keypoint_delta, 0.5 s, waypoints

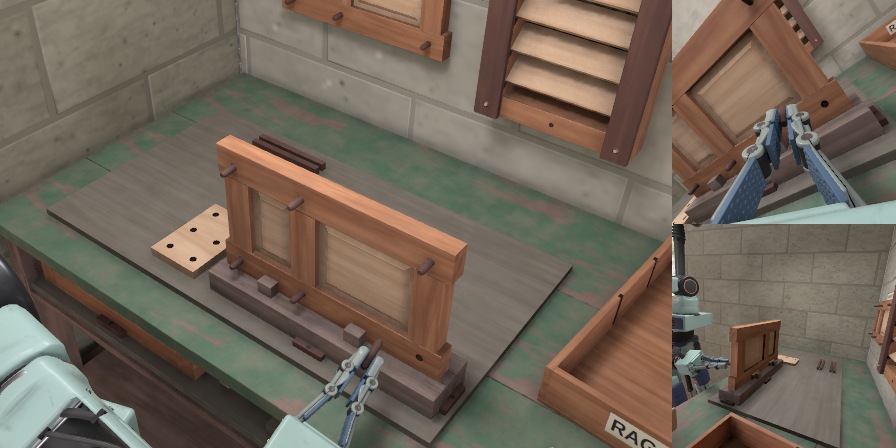R 47 767 668, 49 -12 87, 83 38 -41, 9. Base. Camera 878, 1 62 78, 100 -2 0

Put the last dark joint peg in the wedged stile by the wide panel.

R519521503538530482518528485
